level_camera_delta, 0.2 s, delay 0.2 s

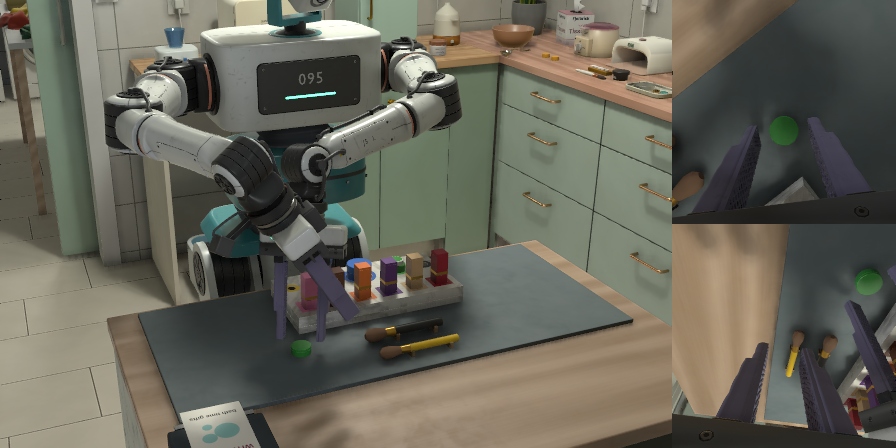R 3 564 1085, 49 85 19, -37 0 93, 33. L -61 657 1169, -4 95 -31, -99 0 14, 51. Base. Camera 698, 0 38 93, 100 1 0

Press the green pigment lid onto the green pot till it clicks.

R500500500 L500512500 B500500500
